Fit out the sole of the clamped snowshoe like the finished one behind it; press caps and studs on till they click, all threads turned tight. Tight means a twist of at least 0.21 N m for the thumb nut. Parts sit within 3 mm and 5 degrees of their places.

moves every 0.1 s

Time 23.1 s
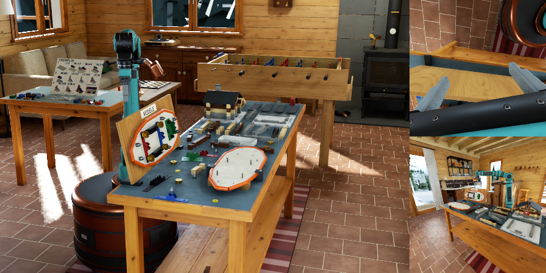C517 R419613769500600500491500600110

R499500501
B499499500
B498495500
B496490500
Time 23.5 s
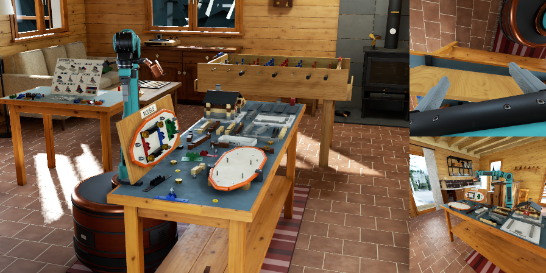C517 R419613769500600500491500600110

B493484500
B490478500
B488473500
B486468500
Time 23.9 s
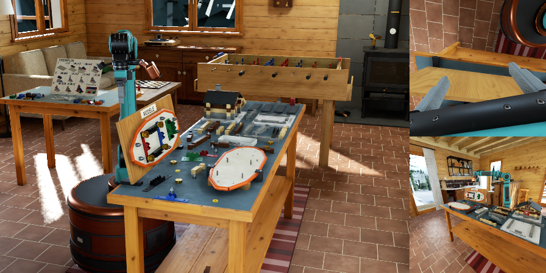C517 R415613758500600500491500600110

B484464500
B482459500
B480455500
B477450499
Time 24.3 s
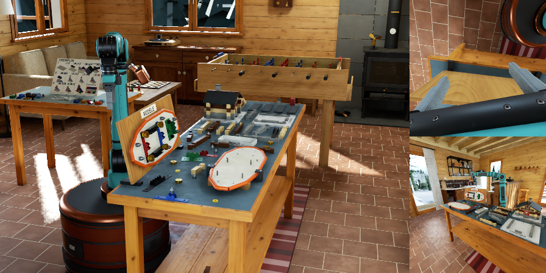C517 R407614739500600501492499600110

B476446500
B475443500
B473440500
B472437500
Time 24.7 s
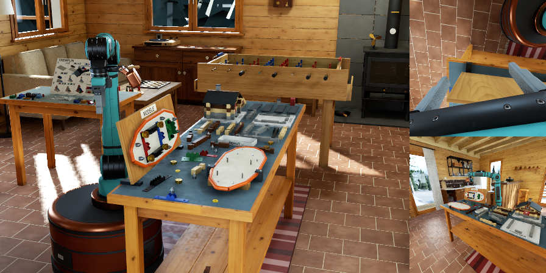C517 R402614715499600501491499600110

R497499504 B471434501
B470432500
B469431499
B469429499
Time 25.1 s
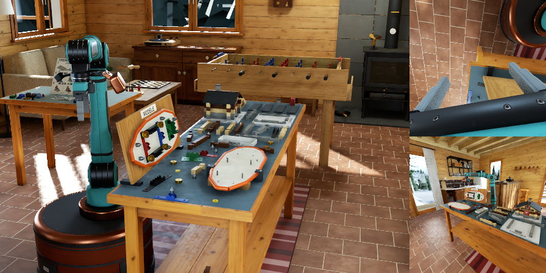C517 R391613687500600500492500600110

B468428500
B468427500
B467428500
B468428500
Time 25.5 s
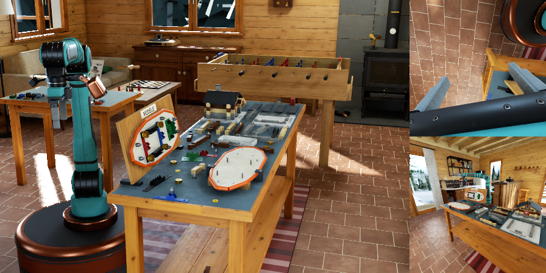C517 R378612657500600500492500600110

B469428500
B470429500
B471432500
B470434500
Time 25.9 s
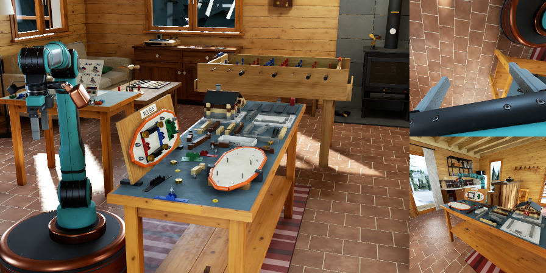C517 R372613632500600500491500600110

B470436499
B472438500
B474441500
B476445500
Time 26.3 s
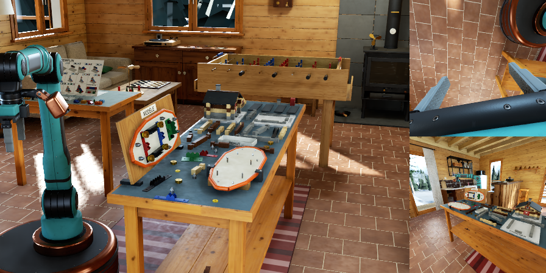C517 R362613604500600500492500600110

B477449500
B479452500
B481456500
B483461500
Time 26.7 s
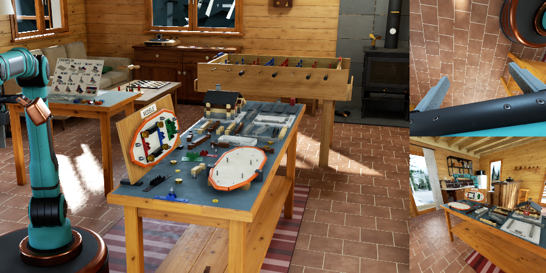C517 R354613581500600500492500600110

B485467500
B487472500
B489477500
B492481500
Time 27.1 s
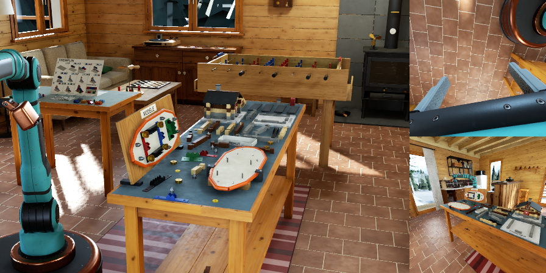C517 R350613570500600500492500600110

B494487500
B497492500
hold
B499496504
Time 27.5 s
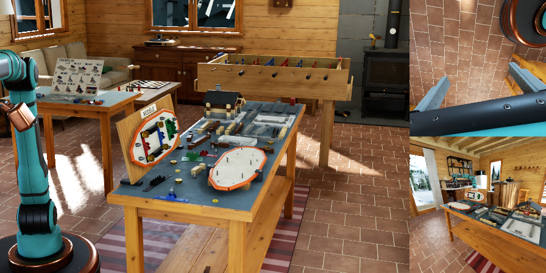C517 R349613567500600500492500600110

B497493511
B494487519
B492483526
B491478533
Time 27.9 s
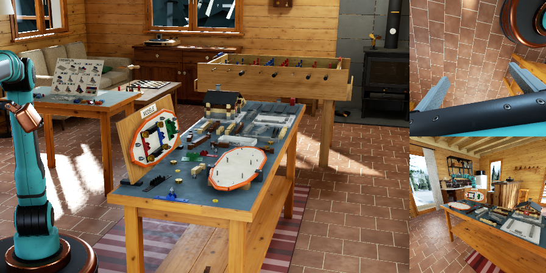C517 R356613563500600500486500599110

B490474539
B488469545
B486465552
B485461558
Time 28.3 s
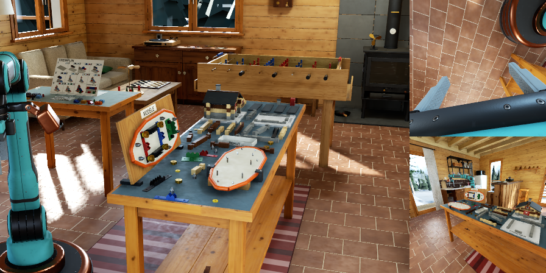C517 R372613557500600500473500596110

B484457563
B483454567
B482451572
B481448577
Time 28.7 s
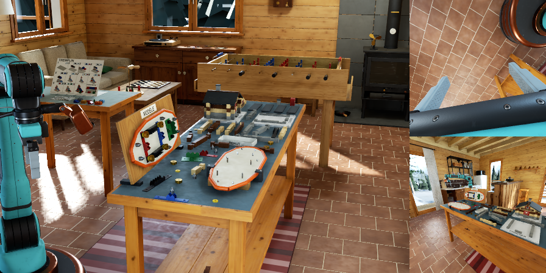C517 R396613551500600500454500589110

B480445580
B480443583
B479441586
B479440588
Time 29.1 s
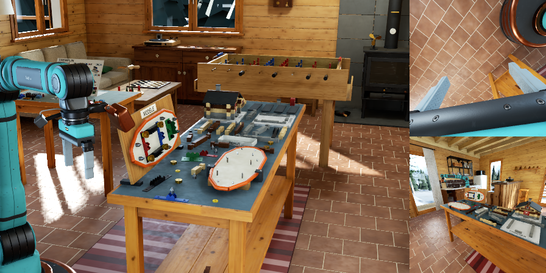C517 R427613550500600500435500576110

B479439589
B479438590
B478438591
B478438590
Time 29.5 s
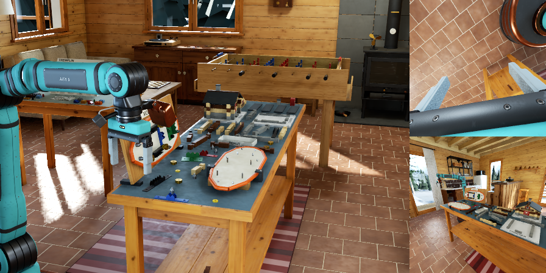C517 R459613557500600500418500557110

B479439589
B479440588
B479441587
B480443584
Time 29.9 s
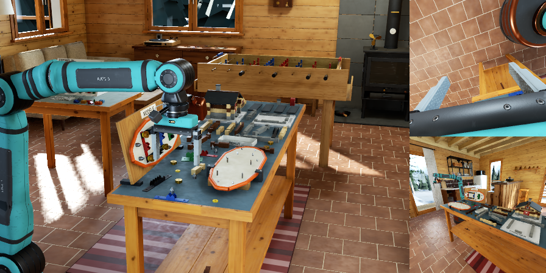C517 R487613572500600500406500534110

B481445580
B481448577
B481450573
B482453569
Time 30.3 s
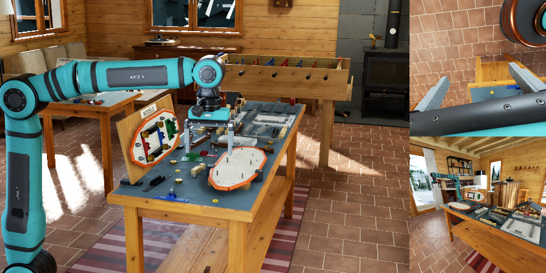C517 R509613590500600500401500513110

B484457563
B486461558
B487465553
B488468547
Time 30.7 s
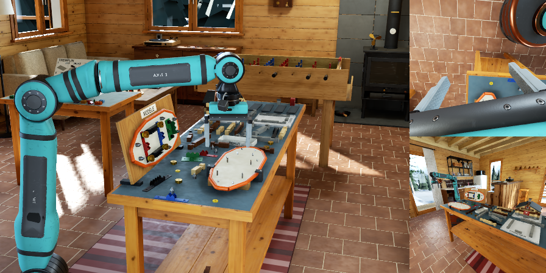C517 R520613605500600500400500499110

B489473540
B490477534
B492482527
B494487520
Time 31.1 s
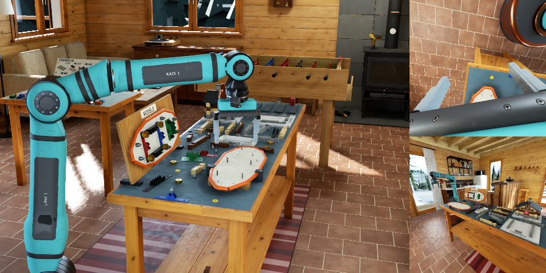C517 R527613615500600500401500489110

B497492513
hold
hold
hold
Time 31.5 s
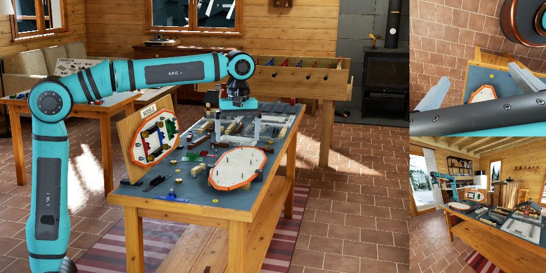C517 R529613618500600500401500486110

hold
hold
B499499500
B497494500
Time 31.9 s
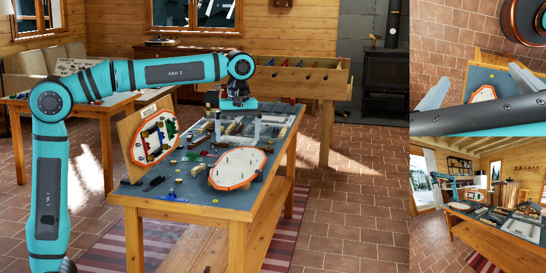C517 R529613618500600500401500486110

B494487500
B491478500
B487470500
B484463500
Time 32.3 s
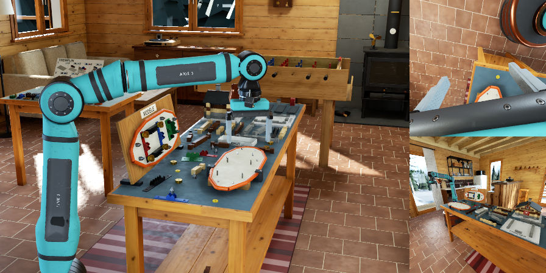C517 R539613615500600500401500486110

B481457500
B479451500
B476446500
B474441500
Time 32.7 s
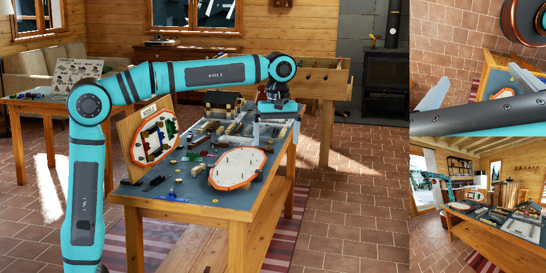C517 R560613609500600500401500486110

B472438500
B471434500
B470432500
B470431500
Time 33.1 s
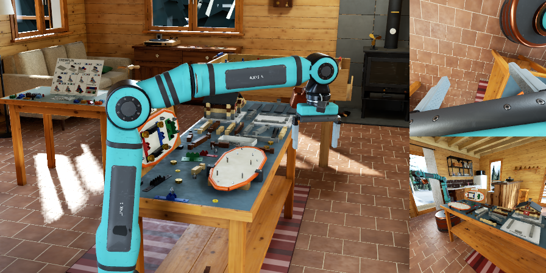C517 R589613601500600500401500486110

B470431501
B470431501
B470432500
B471435499
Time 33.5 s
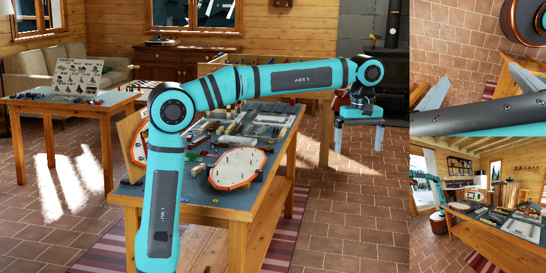C517 R615613594500600500401500486110

B473439500
B475443500
B477448500
B480453500
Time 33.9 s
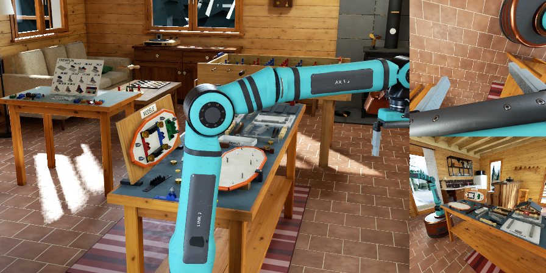C517 R642613586500600500401500486110

B482459500
B485466500
B488474500
B492481500
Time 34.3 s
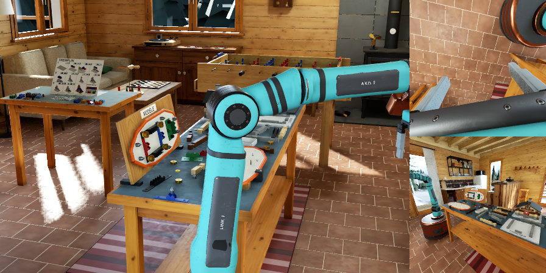C517 R655613582500600500401500486110

B495489500
B498495501
B499497505
B497493512
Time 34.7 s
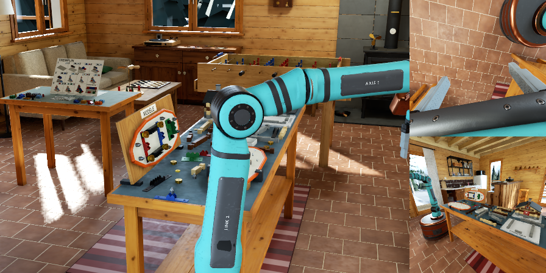C517 R658613583500600500401500486110

B494487520
B492481527
B491477533
B489472540
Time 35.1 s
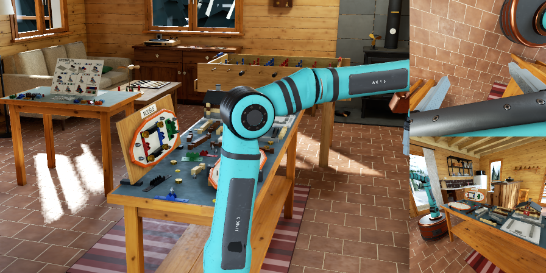C517 R663613592500600500403500478110

B487468547
B485464553
B484460559
B483456565
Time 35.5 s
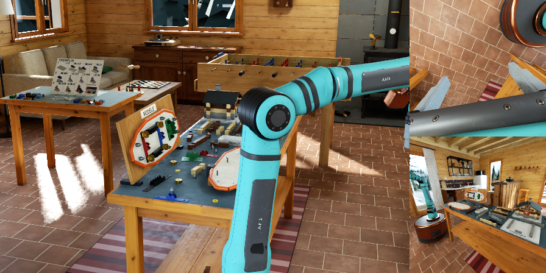C517 R668613608500600500406500465110

B482452570
B481449574
B480446578
B480443581
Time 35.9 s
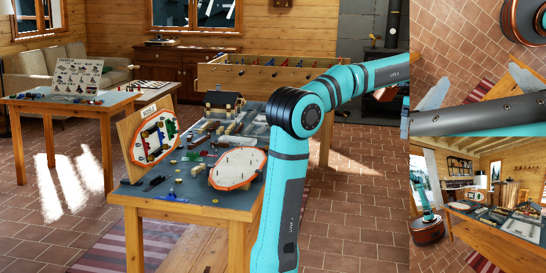C517 R673613634500600500416500446110

B479441584
B479440587
B478439589
B478438590
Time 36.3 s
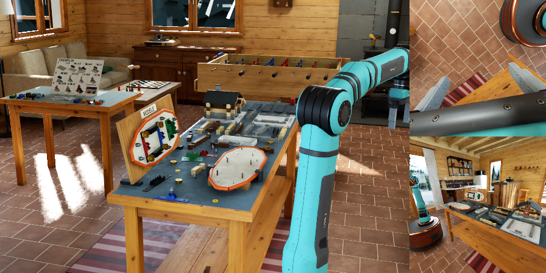C517 R670613670500600500434500425110

B478437590
B478438590
B478438589
B478439588
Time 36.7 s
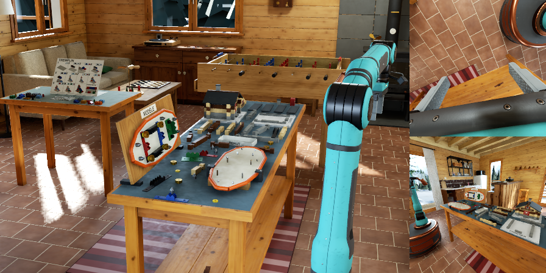C517 R659613701500600500455500411110

B479440586
B479442584
B480444581
B481447577
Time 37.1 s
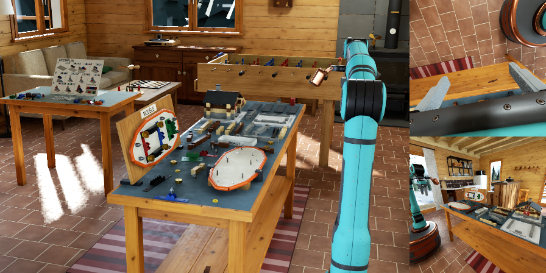C517 R645613723500600500474500403110

B482450573
B482453569
B483457564
B485461558
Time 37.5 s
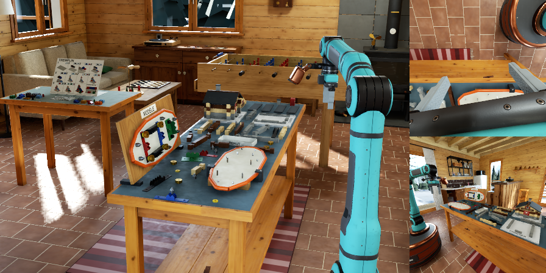C517 R625613743500600500496500400110

B486465551
B488469545
B489473539
B491478532
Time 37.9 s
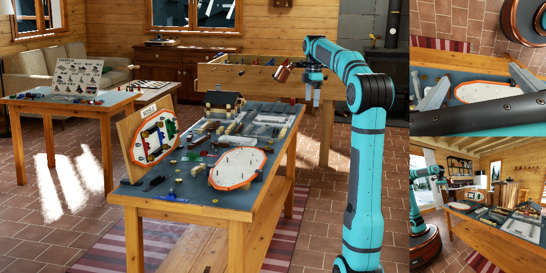C517 R613613751500600500507500400110

B493483525
B495488518
B497493510
B498497504
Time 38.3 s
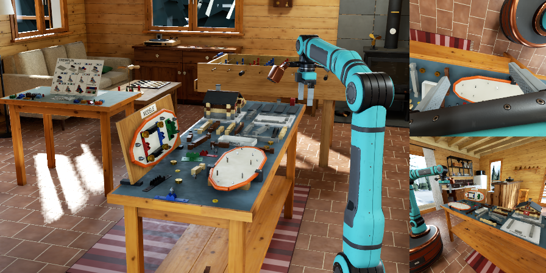C517 R606613755500600500513500401110

B498495500
B495489500
B491480500
B488473500
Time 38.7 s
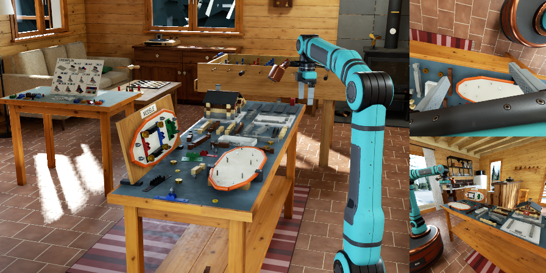C517 R608613761500600500513500401110

B485466499
B482459500
B479453500
B477448500
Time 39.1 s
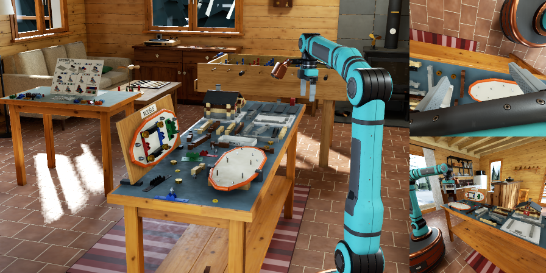C517 R613613779500600500513500401110

B475443499
B473439500
B471436500
B470433500
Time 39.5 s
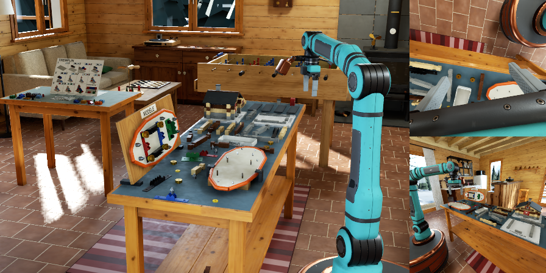C517 R621613805500600500513500401110

B470431499
B470430499
B469430500
B469431500
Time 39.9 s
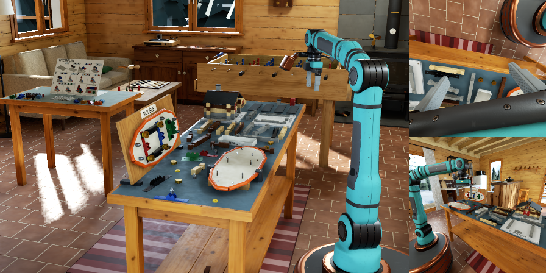C517 R629613832500600500513500401110

B470432500
B471435499
B472437500
B474441500
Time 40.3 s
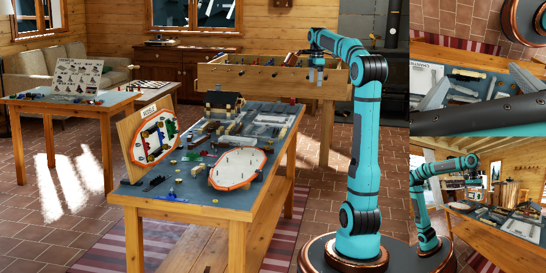C517 R639613863500600500512500401110

B476446500
B478451500
B481457500
B484463500
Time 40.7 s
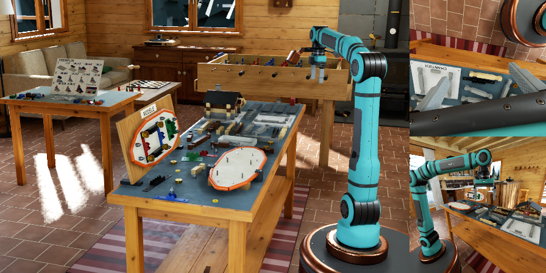C517 R645613883500600500512500401110

B487470499
B490477500
B493484500
B496492500
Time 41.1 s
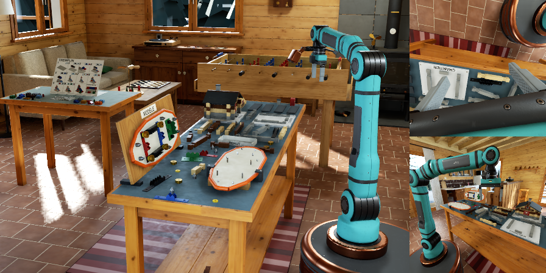C517 R648613893500600500512500401110

hold
hold
hold
hold
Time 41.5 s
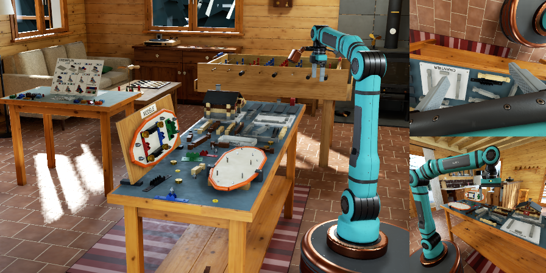C517 R648613893500600500512500401110

R492499492
R480498482
R463498469500501500500
R451499459
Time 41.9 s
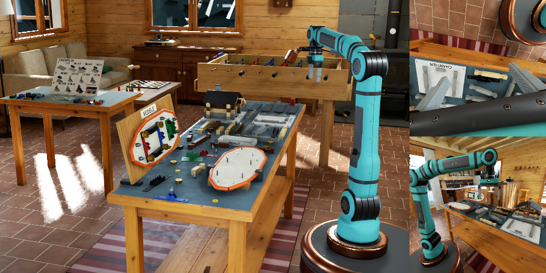C517 R641613887501600500512500401110

R442499453
R437499449500502501500
R435499447
R434499446500502501500
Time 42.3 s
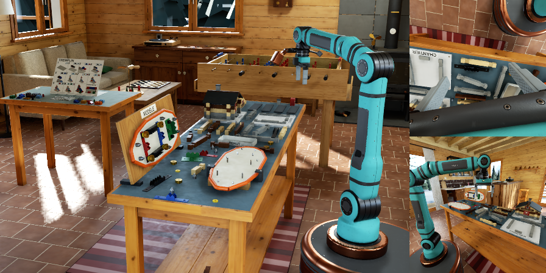C517 R621613871501600500510500401110

R434499446500502501500
R434499446
R434499446500502501500
R434499446
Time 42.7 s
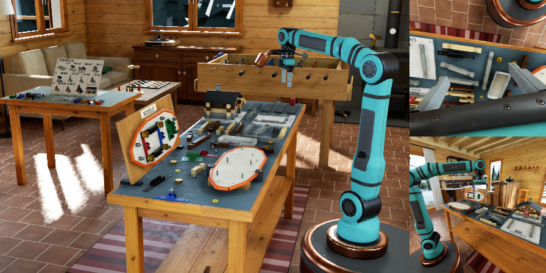C517 R599613854501600501508500400110

R435499446500502501500
R437499448
R442499453
R450499459499501501500
